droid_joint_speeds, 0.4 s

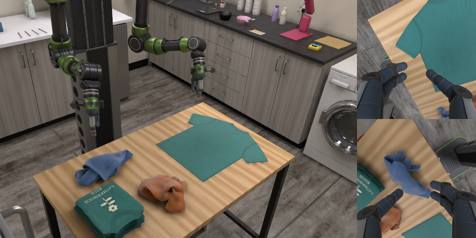R joints 3 -15 122 -18 -70 -152, 420 -270 1023, 0 0 -100, -87 50 0, 52, tips 0 -35 145, 12 34 147, -12 34 147. L joints 22 -12 119 28 -79 135, 421 301 1022, 0 0 -100, 91 -42 0, 36, tips 0 27 146, 12 -26 146, -12 -26 146. Torso joints 816. Base. Camera 1503 -738 1851, -63 54 -56, 62 78 5

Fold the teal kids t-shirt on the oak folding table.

[0.00, 0.00, 0.01, 0.00, -0.01, 0.00, 0.58, 0.000, 0.000, 0.000, 0.000, 0.000, 0.000, 0.000, 0.000, 0.000, 0.00, -0.01, 0.01, 0.00, 0.00, 0.00, 0.71, 0.000, 0.000, 0.000, 0.000, 0.000, 0.000, 0.000, 0.000, 0.000, 0.000, 0.148, 0.194, 0.103]
